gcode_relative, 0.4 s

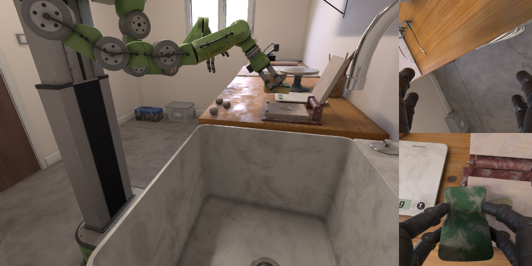R 705 217 962, 61 9 -79, 14 -99 0, 41, tips 18 -28 147, 18 29 147, -18 32 147, -18 -33 147. L 366 645 1006, 25 52 -82, -43 -70 -57, 126, tips 18 74 147, 18 -74 147, -18 -74 147, -18 74 147. Camera 671 -689 1144, -29 86 -42, 95 31 -3

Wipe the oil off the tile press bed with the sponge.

T1 G91 G1 X22.2 Y-21.2 Z-0.2 A-0.1 B-0.3 C-0.5 S25.2
